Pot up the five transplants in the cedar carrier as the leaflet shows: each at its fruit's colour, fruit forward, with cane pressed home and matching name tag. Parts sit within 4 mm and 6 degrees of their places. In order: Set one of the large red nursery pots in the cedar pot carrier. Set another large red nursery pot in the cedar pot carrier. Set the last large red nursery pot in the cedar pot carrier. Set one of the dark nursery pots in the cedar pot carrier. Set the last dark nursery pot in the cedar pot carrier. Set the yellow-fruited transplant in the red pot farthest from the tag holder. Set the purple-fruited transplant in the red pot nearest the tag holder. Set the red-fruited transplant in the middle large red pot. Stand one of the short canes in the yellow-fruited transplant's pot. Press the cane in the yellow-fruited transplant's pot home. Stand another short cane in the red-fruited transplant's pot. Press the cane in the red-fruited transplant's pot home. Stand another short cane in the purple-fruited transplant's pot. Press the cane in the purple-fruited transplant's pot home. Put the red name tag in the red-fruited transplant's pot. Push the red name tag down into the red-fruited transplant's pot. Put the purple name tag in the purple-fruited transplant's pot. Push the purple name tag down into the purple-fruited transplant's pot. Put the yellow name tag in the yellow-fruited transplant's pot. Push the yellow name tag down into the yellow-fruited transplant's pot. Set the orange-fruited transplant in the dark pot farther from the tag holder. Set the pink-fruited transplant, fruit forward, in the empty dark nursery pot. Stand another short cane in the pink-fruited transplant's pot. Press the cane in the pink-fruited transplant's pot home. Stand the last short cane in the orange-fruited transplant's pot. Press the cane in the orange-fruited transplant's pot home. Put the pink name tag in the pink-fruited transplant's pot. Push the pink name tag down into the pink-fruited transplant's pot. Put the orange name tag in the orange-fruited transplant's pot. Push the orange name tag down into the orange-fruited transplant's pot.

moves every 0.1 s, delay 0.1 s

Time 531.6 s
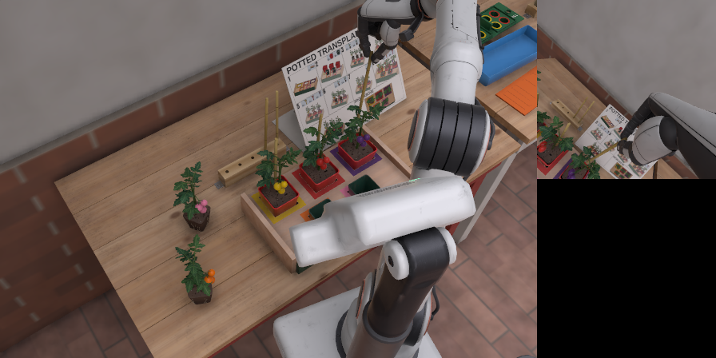C554 R561727500497600507431493572000t521555676i523578678m509564590r486560580l469559573e564651375

R500536499
R500527498
R500513498
hold
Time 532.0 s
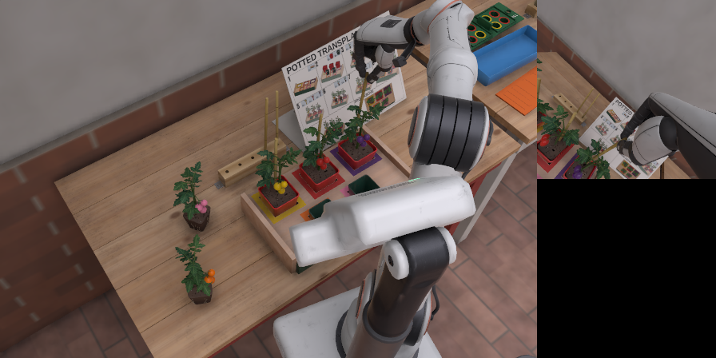C554 R561742500497600507431493572000t521555676i523578678m509564590r486560580l469559573e565653378

hold
hold
hold
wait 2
R500506500
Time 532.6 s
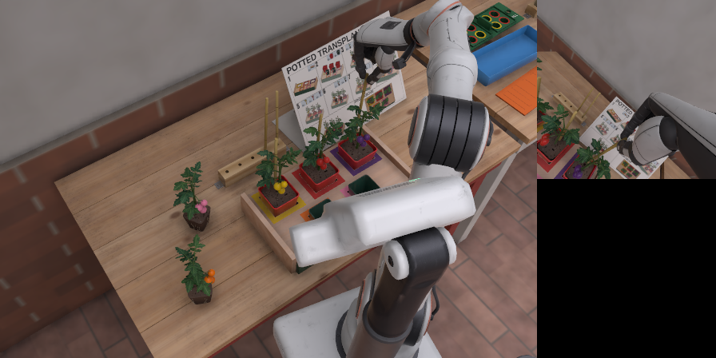C554 R561742500497600507431493572000t521555676i523578678m509564590r486560580l469559573e565653378

R500513500
R500515500
R500512500
R500509499
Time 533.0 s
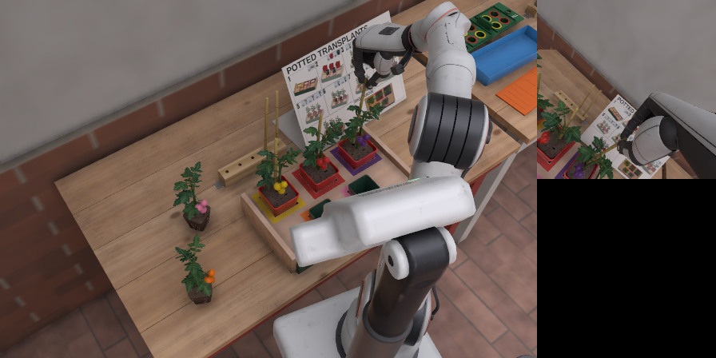C554 R561747500497600507431493572000t521555676i523578678m509564590r486560580l469559573e565653380

R501507499
R500503499
hold
hold
